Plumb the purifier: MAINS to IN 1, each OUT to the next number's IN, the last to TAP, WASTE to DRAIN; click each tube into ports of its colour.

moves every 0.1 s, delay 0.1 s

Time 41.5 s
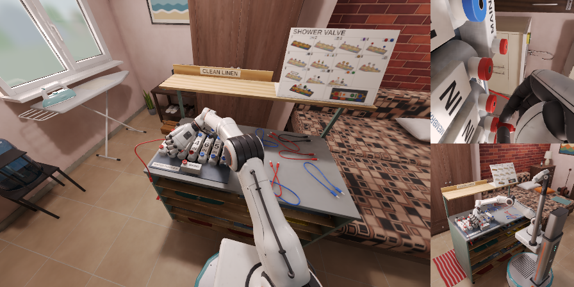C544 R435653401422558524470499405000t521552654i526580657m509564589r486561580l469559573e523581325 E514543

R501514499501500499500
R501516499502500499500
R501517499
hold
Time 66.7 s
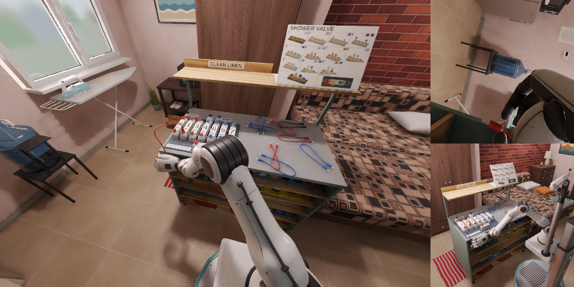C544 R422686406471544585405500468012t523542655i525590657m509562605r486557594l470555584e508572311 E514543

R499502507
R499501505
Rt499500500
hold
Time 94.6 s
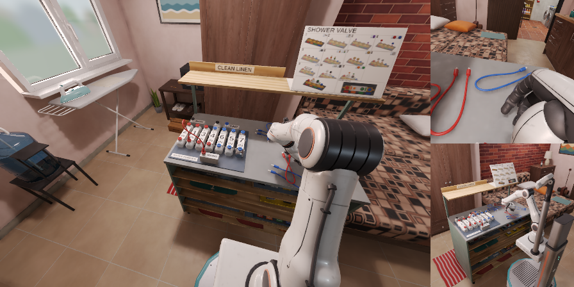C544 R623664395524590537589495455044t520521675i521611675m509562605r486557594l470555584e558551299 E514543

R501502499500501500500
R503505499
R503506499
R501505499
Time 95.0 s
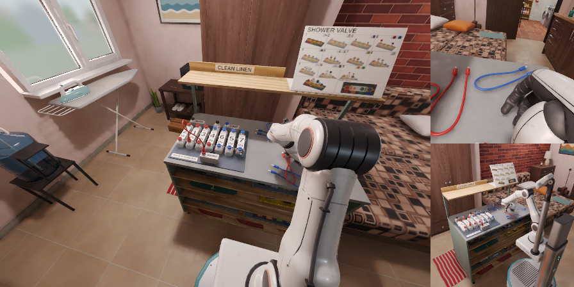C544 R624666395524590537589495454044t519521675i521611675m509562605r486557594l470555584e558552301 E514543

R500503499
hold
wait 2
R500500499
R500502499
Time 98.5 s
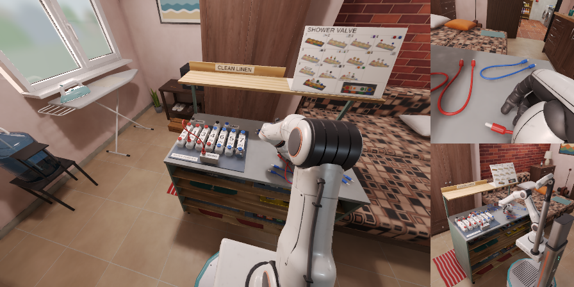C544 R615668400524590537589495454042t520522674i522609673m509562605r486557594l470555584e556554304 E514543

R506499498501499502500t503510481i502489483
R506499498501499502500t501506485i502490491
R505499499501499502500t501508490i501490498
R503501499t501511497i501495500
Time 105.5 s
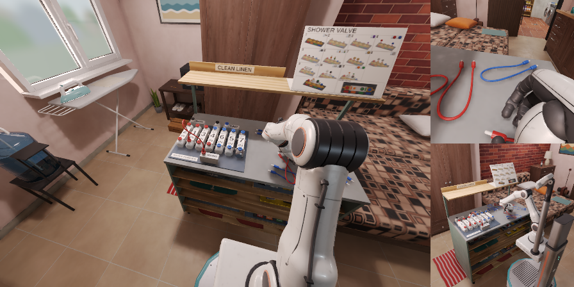C544 R618667400521590539589498455017t524539655i525593657m509562605r486557594l469555585e557553303 E514543

R499504500
R500504499
R500504499t500501500
R500504499
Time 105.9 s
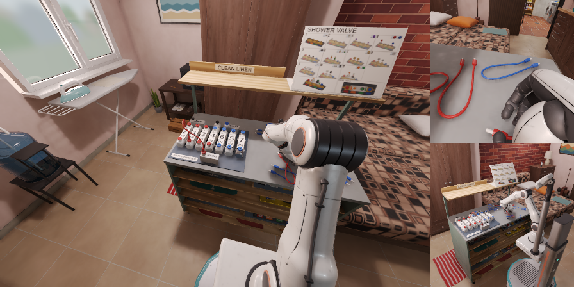C544 R618669400521590539589498455013t524542654i525590657m509562605r486557594l469555585e557554304 E514543

R500505499t500497500i500499499r500500499
R500505498t500501499i500496498m500500499r500500498l501500499
R500505498t500502500i500499500m499500500r500500499l501500500
R500504499t500505499i500497499m500500499r500500499l501500499
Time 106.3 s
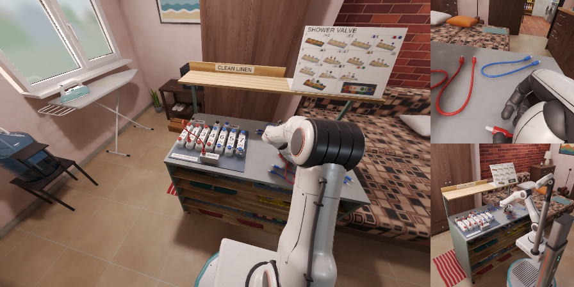C544 R618672400521590539589498455011t524542654i525588656m509562605r486557593l470555585e557554305 E514543

R500504499t500501501i500501501m500500501r500500501l500501500
R500504499l500501500
R500499499l500500501
hold
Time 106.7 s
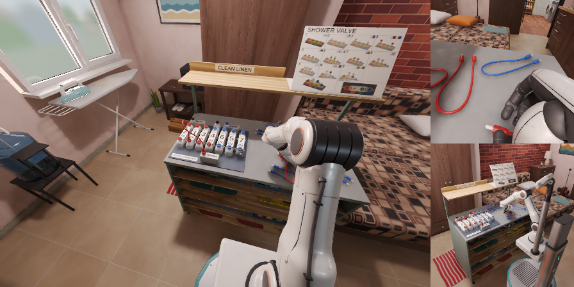C544 R618673400521590539589499455010t525544655i525589657m509561605r486557594l470556585e557555305 E514543

Rt499499500
hold
hold
hold
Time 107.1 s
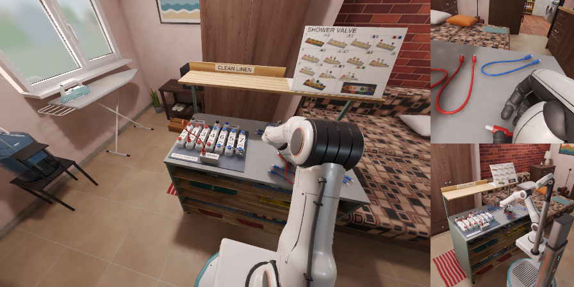C544 R618672400521590539589498455010t525543655i525589657m509561606r486557594l470555585e557555305 E514543

hold
R499498499
R498497499t499500500
R496498500
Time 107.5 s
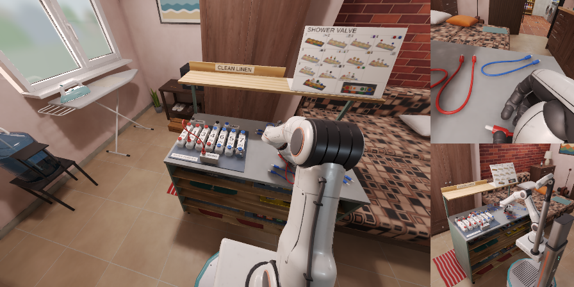C544 R618672400521590539589498455011t524543655i525589657m509561606r486557594l470555585e557554305 E514543

R495499500
R496500500t501500500
R499501499
hold
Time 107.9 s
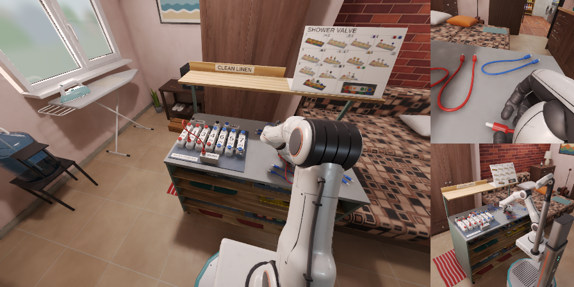C544 R616672400521590539589498455011t524543655i525589657m509561606r486557594l470555585e557554305 E514543

hold
hold
hold
Rt499505500i500495500
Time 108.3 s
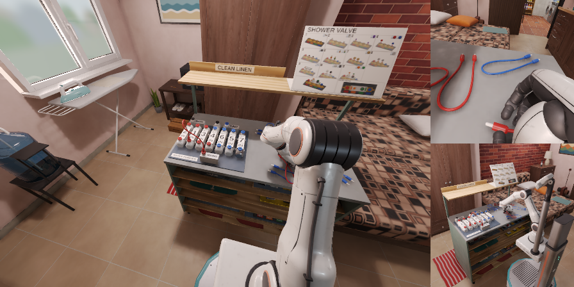C544 R616672400521590539589498455011t525543655i525589657m509561606r486557594l470555585e557554305 E514543

hold
Ri500495500
Rt500503500i501495500
Ri501495500
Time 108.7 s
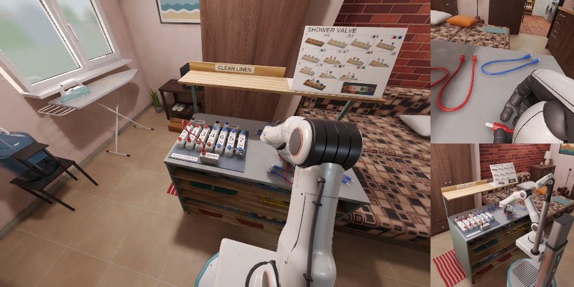C544 R616672400521590539589498455004t525548655i525585657m509561606r486557594l470555585e557554305 E514543

Rt500503500i501494500
Rt499504500i500494500
Rt499504500i500494500
Rt499501498i500498498l500500499
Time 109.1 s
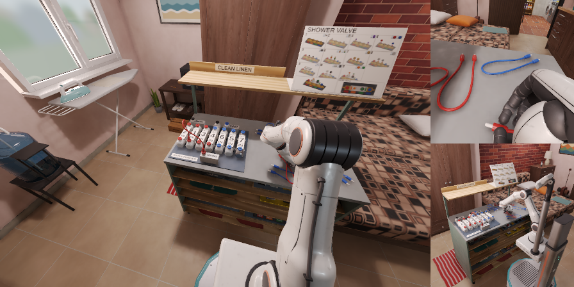C544 R616672400521590539589498455000t525550656i526579658m509561606r486557594l470555585e557554305 E514543

R500501499t500505496i501494495m500500497r500501497l500500497
R500502499t501510495i502491494m500499495r500500496l501500496
Rt501511495i502490494r500500496l501501496
R500502499t501512495i502489494m500500495r500500496l501501496
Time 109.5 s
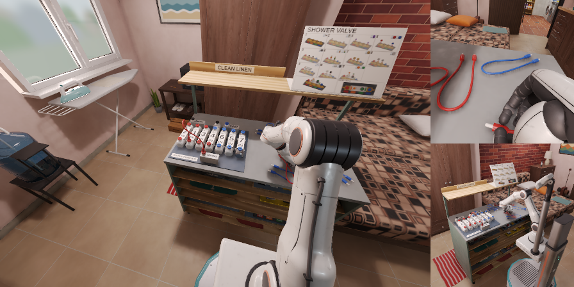C544 R616672400521590539589498455000t525549655i526579657m509561602r486557591l470556582e557554305 E514543

Rm500500495r500500496l501501496
R500502499r500500496
R500503499m500500496r500501496l500501497
Rm500500496r499501496l500501497
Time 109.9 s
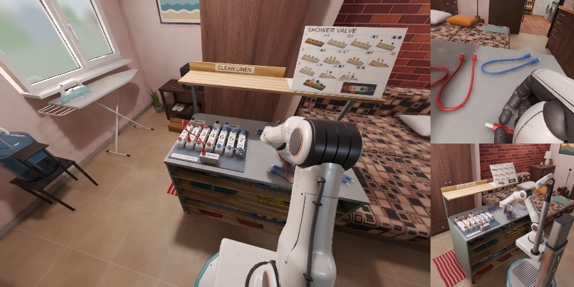C544 R616672400521590539589499455000t525549655i526579657m509561596r486557586l470557577e557554305 E514543

hold
Rm500501496r499501496l500501497
hold
hold
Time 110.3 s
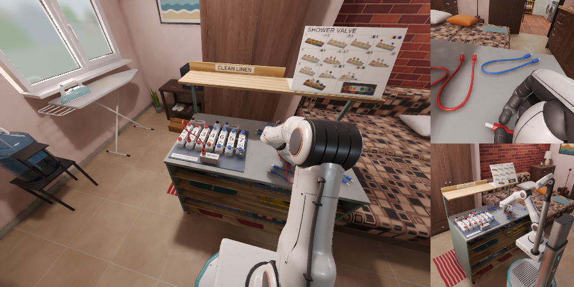C544 R616672400521590539589499455000t525549655i526579657m510562591r486558581l469558574e557554305 E514543

R500493498t502518491i504483490m500502499r500502499
R499485498t503526486i505476485
R498472497i505477485r500502499l500501500
R498462496500500500500t502522489i504480488m500501498r500502498l500501499
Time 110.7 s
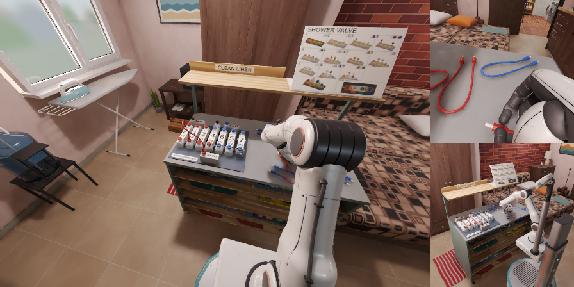C544 R616667399521590539589498455000t525550655i526579657m510564590r486560580l469559573e556552302 E514543

R499450497t502517492i503484491m500501497l500501498
R500444498t501515493i502486492
R500441498t503517491i503483490m499500500
R501440498t503520489i504482488m500500501l501500501
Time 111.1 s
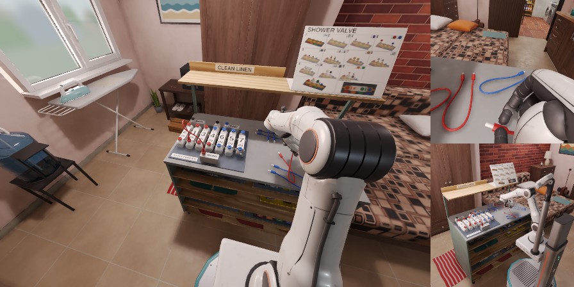C544 R615644398521590539589498455000t525555653i527572654m509565587r486561578l469560571e554546291 E514543

R501441499t502518491i503484491
R501440499t503519490i503483490m500500501r499500501
R500443499t504522488i504481488
R500463499t504523487i504480487
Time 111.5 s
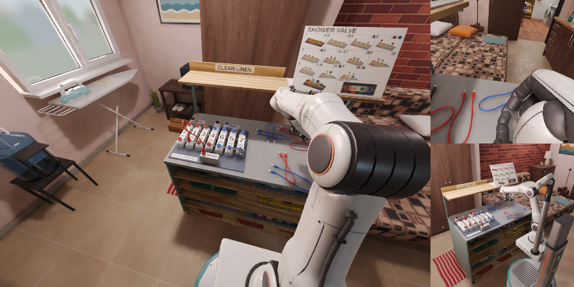C544 R615618398521590539589498455000t525557653i527571654m509565588r485561579l469560572e553542284 E514543

hold
R501500500
Rr500500499
Rt503518490i504485490m500501497r500501497l499501498
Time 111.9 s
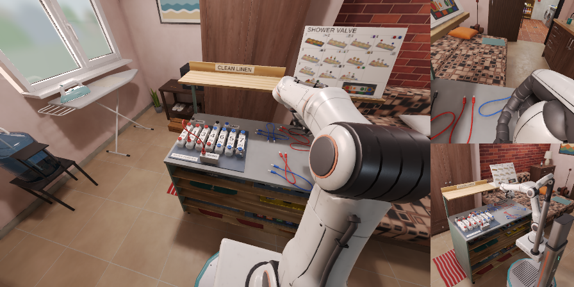C544 R615615398521590538589498455000t524557653i527571654m509564588r485561579l469560572e553542284 E514543

Rt502514492i503488492r500501498
Rt501508498i501495499m500500499r501500500l500499500
R501499498t499489513i498513512m500497508r501496504l502496506
R502512498500499500500t497468520i495538520m500496515r501495512l502495509
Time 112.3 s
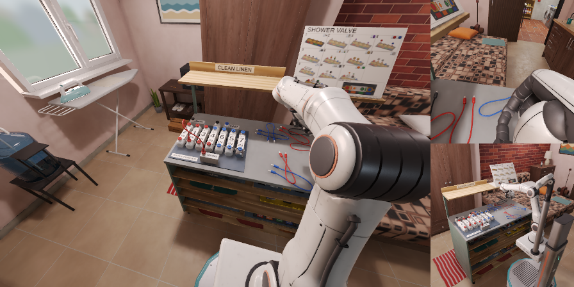C544 R615615398521590538589498455000t524556654i527572656m509565586r486561578l468560571e553542284 E514543

R503530498500498500500t497462518i495538516m500498517r500497510l501497511
R503545497500497499500t498473508i497528508m500499510l501499508
R503550497500496499500t500490502m500501505r499500503l501500505
R503552497500495499500i499503501r499500503
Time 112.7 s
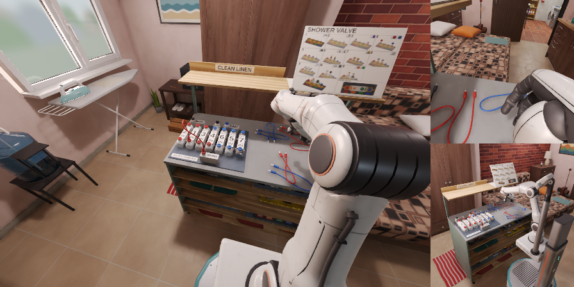C544 R617629398521590539591497458046t521520674i522613675m509561604r486557589l469555583e553543285 E514543

R504552497500495499500t500501500
R503547497500497499500t499501500i500499500r500500503
R503541497500498499500t499501500
R502532498500498499500t498500500i500499500
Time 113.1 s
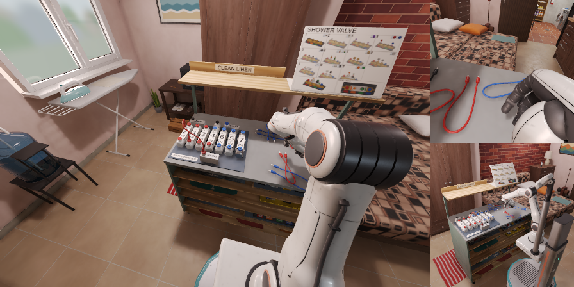C544 R618653397519590540593496464046t521520674i521613675m509562605r486557593l470556585e556546292 E514543

R501525498i500499500
R500519498
R500514499t500501500i500499500
R500508499
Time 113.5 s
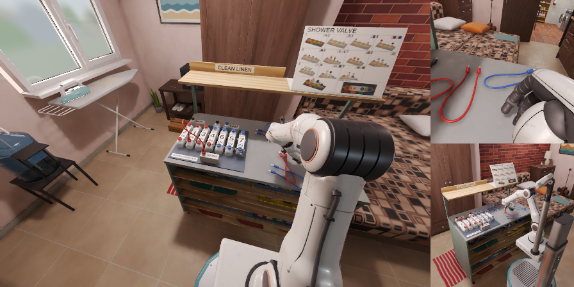C544 R618663397519590540594495465045t519520674i521613675m509562605r486557593l470556585e556548296 E514543

R500503499
hold
hold
R503502498500498500500
R505505498500497500500
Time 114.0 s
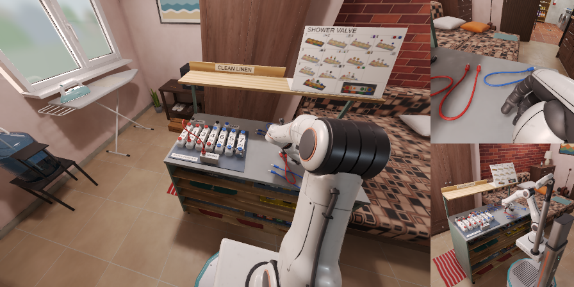C544 R618664397519590540594495466045t520521674i521612676m509562605r486557593l470556585e557549297 E514543

R505506497
R503505498
R501503498
hold
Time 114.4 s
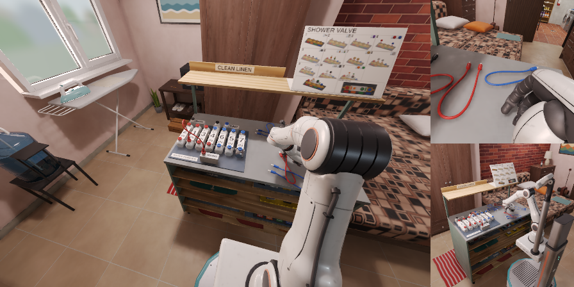C544 R620666397518590540595495468045t520521674i521612676m509562605r486557593l470556585e558549297 E514543

R500499499
hold
hold
R500502499
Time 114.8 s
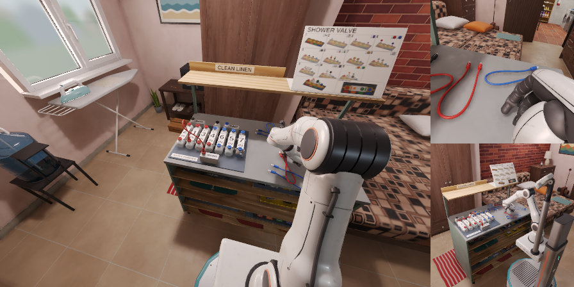C544 R620667397518590540595495468045t520521674i521612676m509562605r486557593l470556585e558549297 E514543

R500504499
R500505499t500501500
R500499499
Rt499502500
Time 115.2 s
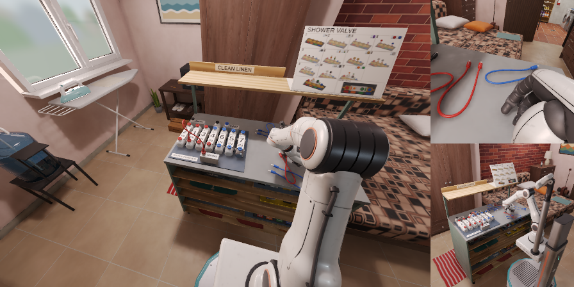C544 R620668397518590540595496468045t520521674i521612676m509562605r486557593l470556585e558550298 E514543

Rt498502499
Rt498503499
Rt498504498
Rt499504498
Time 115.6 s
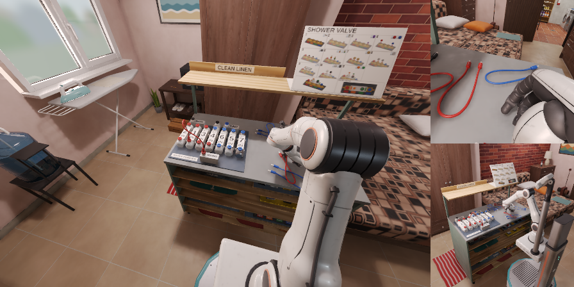C544 R620667397518590540595496468043t519523674i521612676m509562605r486557593l470556585e558550298 E514543

R499499499t500505498
R495498500t499504499
R490498502t500502499
R484498504t502495502
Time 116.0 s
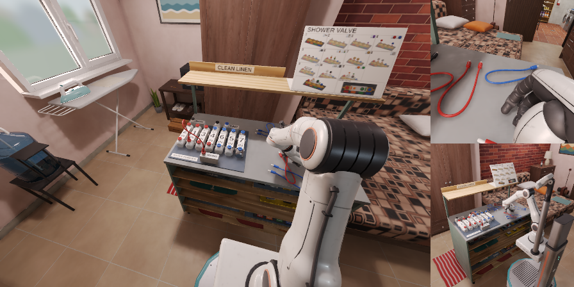C544 R618667397518590540595495468037t518529671i521612676m509562605r486557593l470556585e557549298 E514543

R480499506t503493503
R478499507t503493503
R477499507
R477499506
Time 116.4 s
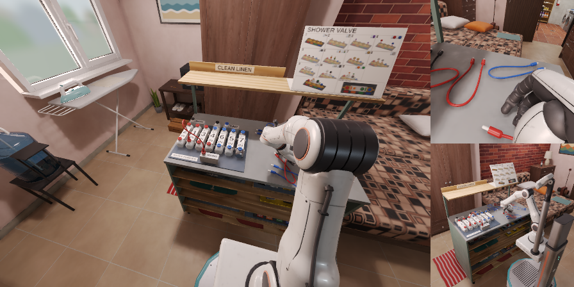C544 R610667400519590540594495468044t521522674i521612676m509562605r486557593l470556585e553550299 E514543

R479499505t499499500
R487499503t500499500
hold
R500500499
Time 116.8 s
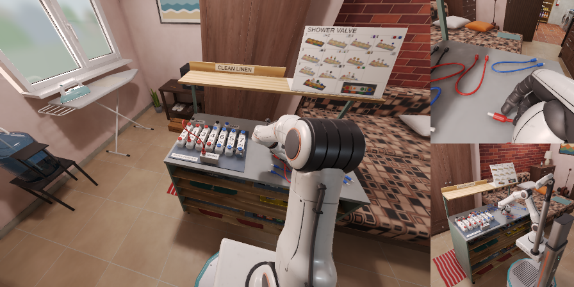C544 R603667402519590540594495467045t522521674i521612676m509562605r486557593l470556585e551551300 E514543

Rt499500500
Rt499500500i500498498
R502499499t500504496i501493488
R505499499500499501500t501509488i502488481
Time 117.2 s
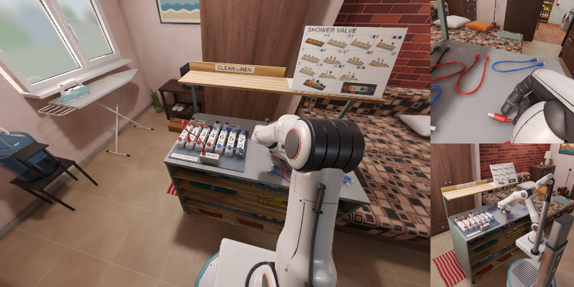C544 R603667402518590540594495468044t521521674i521610674m509562605r486557593l470556585e551551300 E514543

R506499499t502510481i502490485
R506498498t501505486i502491493
R506498498t501507492i501491499
R507499498501500501500t501510498i501495500
